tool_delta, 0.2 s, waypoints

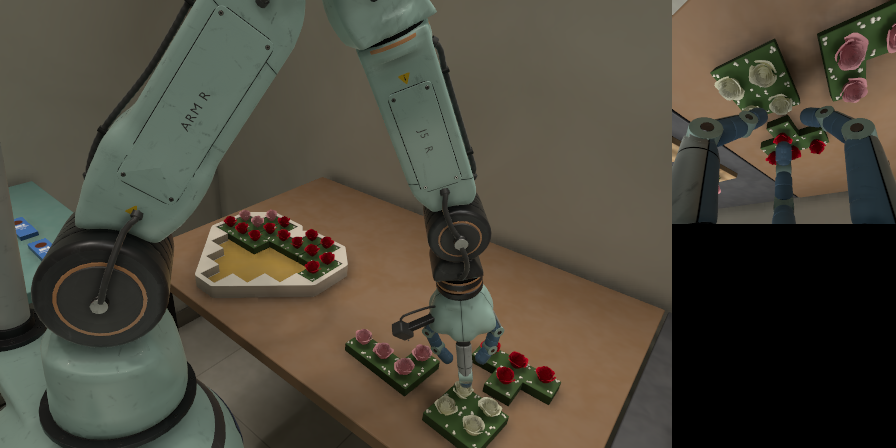R 206 515 518, 21 97 6, 16 -10 98, 39, tips 0 -28 147, 24 14 147, -24 13 146. Base. Camera 1421, 1 48 88, 100 -3 0

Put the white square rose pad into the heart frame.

R499500506505510500501t500500500i500500500m500501500 B500500500
